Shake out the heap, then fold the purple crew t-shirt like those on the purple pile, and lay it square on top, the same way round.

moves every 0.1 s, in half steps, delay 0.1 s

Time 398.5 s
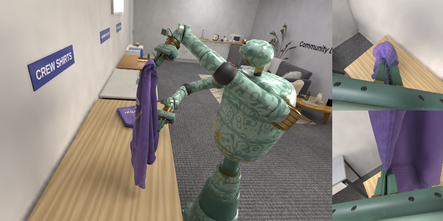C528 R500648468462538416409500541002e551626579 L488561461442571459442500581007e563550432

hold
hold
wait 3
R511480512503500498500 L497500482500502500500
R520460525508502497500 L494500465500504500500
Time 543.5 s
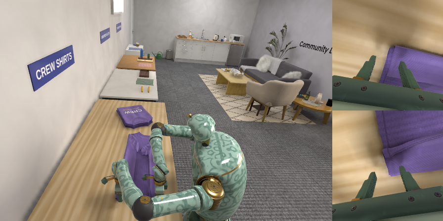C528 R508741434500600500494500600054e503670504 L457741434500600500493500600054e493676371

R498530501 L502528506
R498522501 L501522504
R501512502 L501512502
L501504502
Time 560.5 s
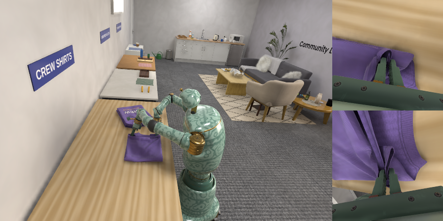C528 R502744589503593463494538593017e533687673 L450743583467592480493519598010e496679528

R500494510503498500500 L500492510506500501500
R501486514506498501500 L501488514507500500500
R500480520508500501500 L500482520508500501500
R499478523510500500500 L499478523511500502500
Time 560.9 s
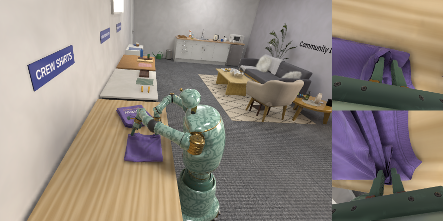C528 R501743591503593464493536593017e534686674 L450742585467593483493515599017e496678528

R499478523510500500500 L499478523511500502500
R499478523510500500500 L499478523511500502500
R500480520508500501500 L501480522510500500500
R500480517508500501505 L500482517510500500505
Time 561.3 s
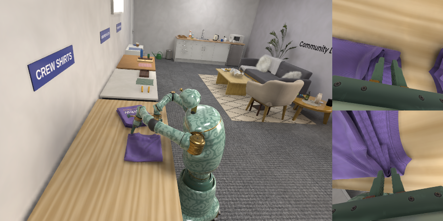C528 R501738596503596471494529595017e535682675 L450738590466594490493508599017e497676529

R499476513514500502500 L501476512509500499500
R500466510521500502509 L500466507509500496507
R500462507524500502500 L502460506509500496500
R500460507526500501505 L503458508511502495505
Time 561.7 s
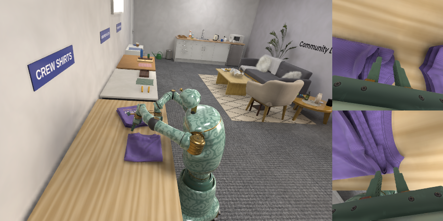C528 R501733599501598480493520598028e534677674 L450733593468595497493501600028e497674528

R501462509524500500500 L504460509511502495500
R500462507523500501500 L503462508508500494500
R501476504 L502476503505500496500
R501490502506500501500
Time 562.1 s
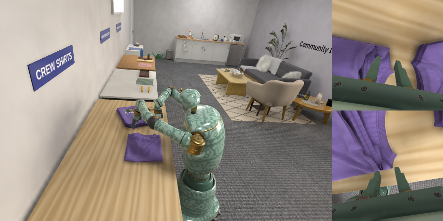C528 R501724601500600498493502600033e528668668 L450724595472596504493494600033e496670527

hold
hold
R502500499
hold
R502500499
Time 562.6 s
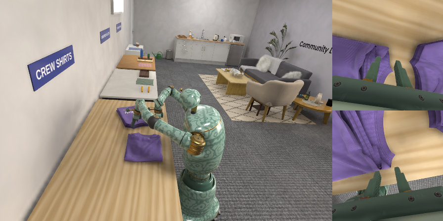C528 R501723601500600500493500600033e528666668 L450723595472596504494493600033e496670526

R503500498
hold
hold
hold
R502502476500500500503 L504502478500500497503e487488472
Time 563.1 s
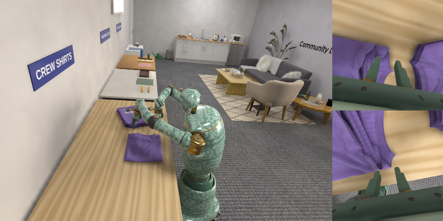C528 R501724601500600500493500600033e527666667 L450723595472596504494494600033e496670526

R505504452502500499506 L506506454502500496506
R505506432 L505508432503500493500
R505508425503500500504 L507508424501500492504
R506510417503500500500 L508510418501500492500
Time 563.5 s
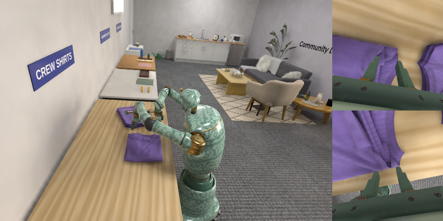C528 R501725590501600501493499600043e520664661 L451725585475597506494492600043e491668516

R508510408503500500505e439490408 L508510408502500489505
R508510398503500500500e441496397 L509512400502500489500
R507510394503500500505 L510512394502500489505
R508512391503500500500 L512514390502502489500
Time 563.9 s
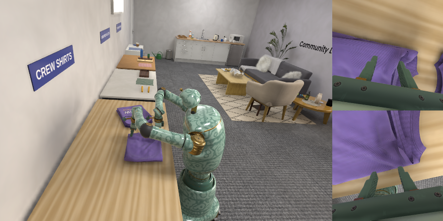C528 R502727570500600504493496600053e507662642 L452727565481598507493491599053e486667495

R509512390503500500505 L512514390501502487505
R509512390504500502500 L511514391501500487500
R508512391503500500504e486508385 L510512394501500487504
R507510397501500502500e495512390 L511512399502500489500
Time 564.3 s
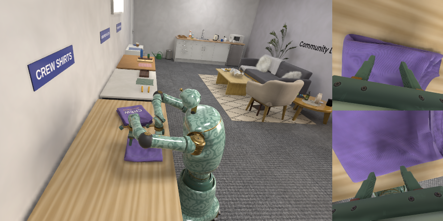C528 R504730546500600508493492599062e500660616 L454730542489599509493490599062e487669473

R508510401501500502504e502514400 L510512404502502489504
R506508409501500502500 L509510413501502492500
R506508419 L508508423501500492500
R505508432501500502500 L506506434501500492500
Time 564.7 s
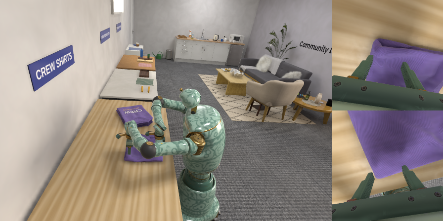C528 R505732526500600510493490599066e500663593 L455732523495599511494489599066e492672455

R502506444 L505506445500500493500
R501502467 L504502468
R502500489500500500503 L502500489499500498503
R500498500
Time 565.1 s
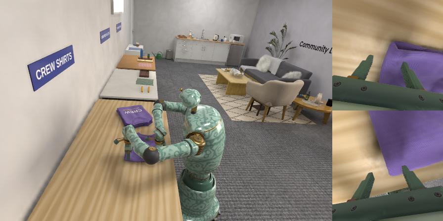C528 R505733516499599511493489599067e503664581 L456734513500599511493489599068e496673447

hold
hold
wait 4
R501498502
R500498503
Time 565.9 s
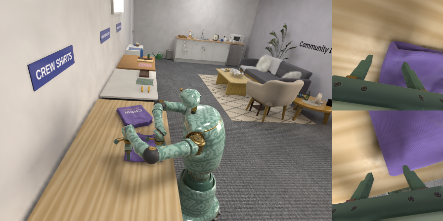C528 R505733516499599511494489599069e503664581 L456734513500599511493489599069e496673447

hold
hold
hold
R503510500500500500497 L501510502501500502497
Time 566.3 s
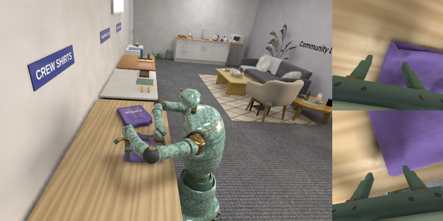C528 R505733517500599511493489599069e503664581 L456734513500599511493489599069e496673447

R503522500498500501495 L500520503501500502495
R503532500 L500530503
R504536502 L500536503
R504538502 L500538503
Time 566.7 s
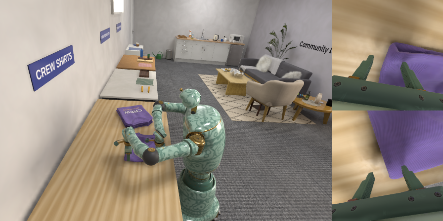C528 R505738517499599510494490599064e502667581 L455739514499599511493489599064e496676447

R504538502500500500496 L500536503498500501497
R504532502 L498532501
R503526500 L498526501
R503514500e497518502 L500514500
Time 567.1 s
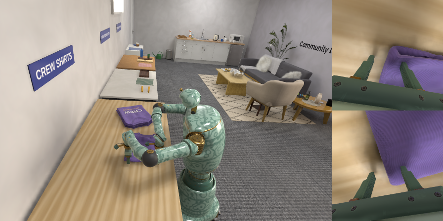C528 R506746517499599510494490599060e502671581 L455746514499599510493490599061e495680448

hold
hold
hold
hold
hold
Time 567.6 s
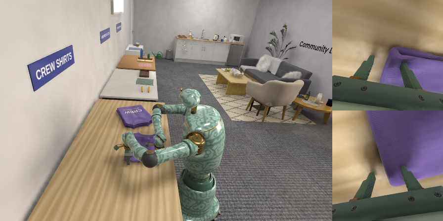C528 R506747517499599510494490599060e501674581 L455747514499599510493490599061e495681448

L501500502
R500502500 L501502502
L503504500
R503504500 L502504499
R503504500 L500504500
hold
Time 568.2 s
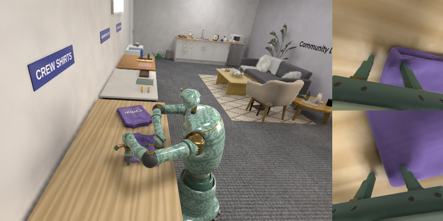C528 R506748517499599510494490599060e501674581 L455748514499599510493490599061e495681448

R500502500 L501502502
R501502502 L501504502
R501502502
R500502500 L500502500
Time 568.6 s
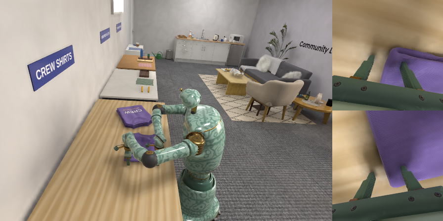C528 R506749517499599510494490599060e501675581 L455749514499599511493489599061e494682448

R500502500
R501502502500500500494 L501502502500500500493
R501500504 L501502504
R500500507500500500490 L500500507500500500487
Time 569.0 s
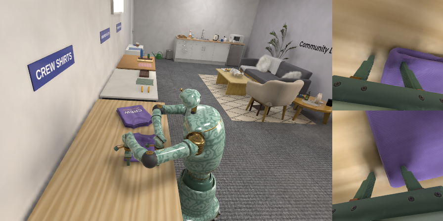C528 R506749517499599510494490599056e501675581 L455749514499599511493489599059e494682448

R500500507 L500500507
R500500507500500500493 L500502507500500500493
R499500508 L501502509
R500500510499500498493 L500500507500500500493
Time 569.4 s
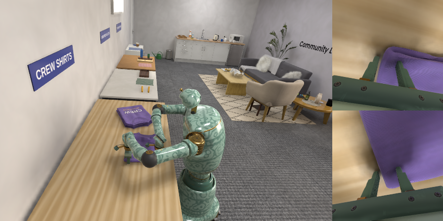C528 R506749519499599511494489599039e501674582 L455749516499599511493489599039e494682449

R500500510 L500500507
R499500508500500500490 L499502508497500500490
R500500507500500500490 L500502510497500500490
R500502510500500500494 L500502507500500500494
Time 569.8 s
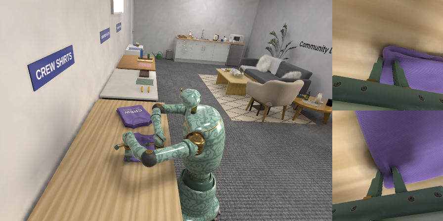C528 R506749521500599510493490599023e500674584 L455749518499599511493489599023e493682451

R500502510 L500502510
R500502510500500500491 L500502510500500500491
R500500510500500500491 L501502512500500500491
R499502513500500500495 L500502510500500500494
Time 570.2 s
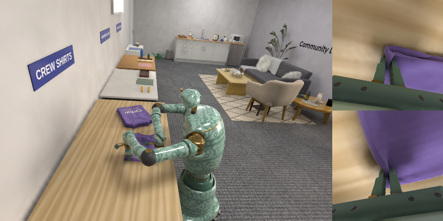C528 R506749522499600510493490599010e500674586 L455749519499599511493489599011e492682452

R500502510500500500495 L499502508500500500494
hold
L501502502
hold
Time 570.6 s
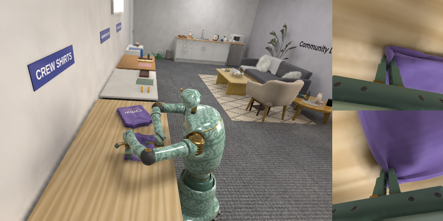C528 R506749524499600510493490599007e499674587 L455749521499599511493489599008e492682453

hold
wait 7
R501488504497500500500 L499486506496500501500
R501472509 L499472508492500499500
R503464510494502499500 L498462511492500499500
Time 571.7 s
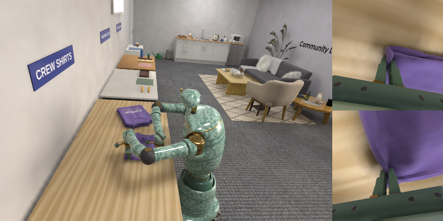C528 R505747524499600509493491599007e499673588 L454747521499600509493491599008e492681454

R504462512494502499500 L497460510493500500500
R501460522496500501500 L498460521
R497458534 L499458533497500502500
R498458541499500498500 L498456541498500504500
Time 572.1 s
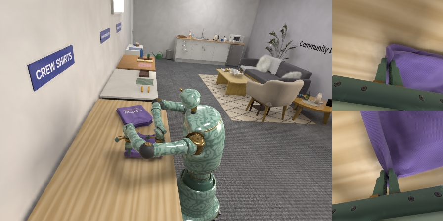C528 R506739528499600505493495600007e499668594 L454739525499600505493495600008e490675458

R499456543499500498500 L498456541498500504500
R499456540 L498456541499500506500
R499458540500500500500 L498456541499500506500
R499458540 L498456541499500506500
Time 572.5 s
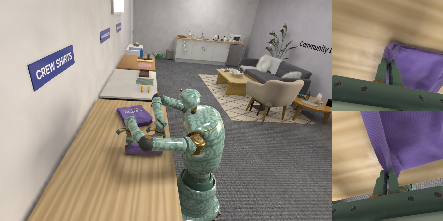C528 R505730537500600504493496600007e499661604 L453730534496600503494496600008e488669466

R498456541 L498456541498500504500
R498456541499500498500e510480545 L498456541498500504500
R498456538e510484545 L496456540499500506500
R499458540 L498456541499500506500
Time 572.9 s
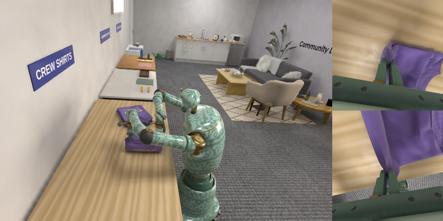C528 R504720546500600503493497600007e501655614 L453721542493600502494497600008e488663474

R499458540500500500500 L498456541499500506500
R498456541 L498456541499500506500
R498456541 L498456541
R498458538500500500500 L498456538498500504500
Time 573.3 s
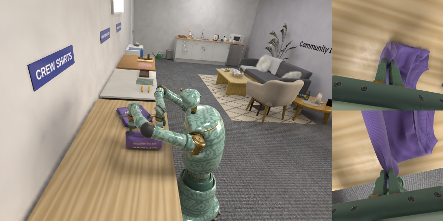C528 R504711554500600502493498600007e505650623 L452712551489599501494498600008e488658483

R498458538 L499456540499500506500
R498456541 L498456541499500506500
R499456540499500498500 L498456541499500506500
R498456538 L498456541499500506500
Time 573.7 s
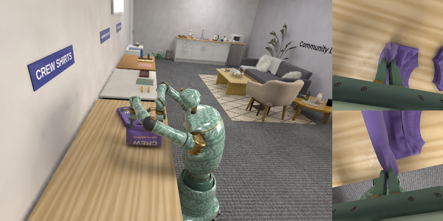C528 R503702563500600502493498600007e510646632 L452703560487599500494499600008e490653493

R498456538498500501500 L498456541499500506500
R498456538 L498456541499500506500
R498460538500500500500 L498458538499500506500
R500474524 L499472523
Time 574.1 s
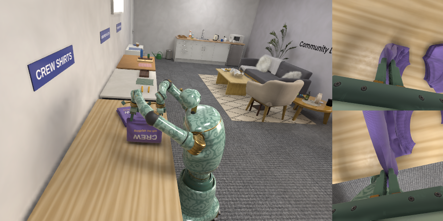C528 R503693571499600500493500600007e516642641 L451694569483599499494500600008e493649503

L500490507
hold
hold
hold
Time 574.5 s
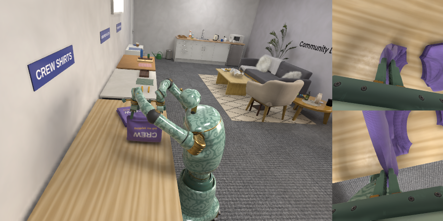C528 R503691573500600501493499600007e518641643 L451692570483598499494500600008e495648508

hold
hold
hold
R502496499 L502494499
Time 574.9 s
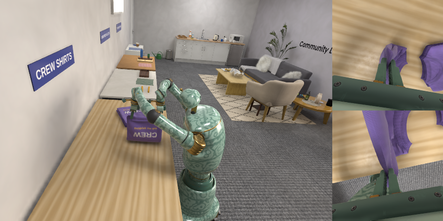C528 R503691573500600501493499600007e518641643 L451691570483598499494500600008e495648508

R503484500e503494500 L503482500498500501500e507486507
R504470499e507478500 L504468499e514474509
R504456499e513462498 L506454501e520464510
R506448498e518452497 L504446499e521458512
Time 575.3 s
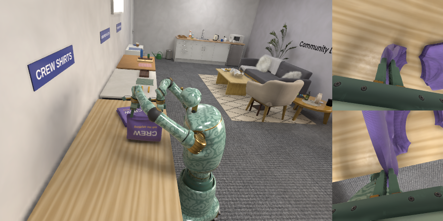C528 R503687573500600501493499600007e519639643 L451687570482598498494501600008e496645509

R504442499e519450496 L502440499e523456515
R500448500e518452497 L500446500501500502500e521458515
R500452500500500503500e516456496 L501452502e521462515
R502462499e513464498 L502462499e515468514
